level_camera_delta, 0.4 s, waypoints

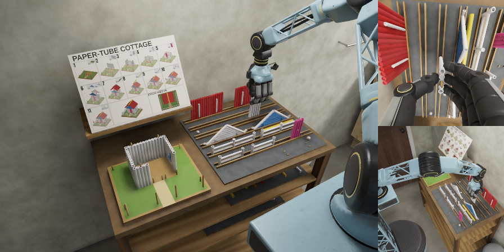R 292 722 1122, 0 100 0, 42 0 -91, 6, tips 0 -15 176, 30 13 178, 0 15 178, -30 13 178. Base. Camera 870, -2 62 79, 100 3 0

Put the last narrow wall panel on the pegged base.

R423470367500500500494t500513494i500494498m500494498r500493497 B500500500
